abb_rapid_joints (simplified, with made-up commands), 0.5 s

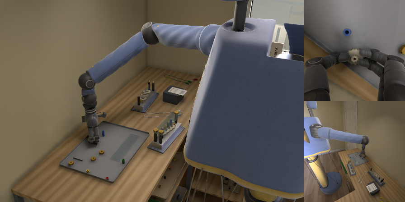R joints 81 32 -112 85 -62 -5 13, 798 -214 14, 0 1 -100, -63 77 0, 22, tips 0 -23 159, 15 22 160, -15 22 160. Torso joints 844. Base. Camera -69 1045 1127, 32 -80 -50, -93 -38 1
MoveAbsJ [80.9,32.3,-112.5,84.6,-61.7,-5.4,13.2], v10, fine, tool0;
g_MoveTo 22.2;
Set_thumb [0.0,-23.2,158.5];
Set_index [15.2,21.6,159.6];
Set_middle [-15.2,21.5,159.5];
Set_torso [844.1];
Set_base [0.0,0.0,0.0];

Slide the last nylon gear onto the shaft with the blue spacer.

MoveAbsJ [80.9,32.2,-112.5,84.6,-61.7,-5.5,13.2], v10, fine, tool0;
g_MoveTo 9.2;
Set_thumb [0.0,-18.0,158.5];
Set_index [15.2,13.7,159.6];
Set_middle [-15.2,16.7,159.8];
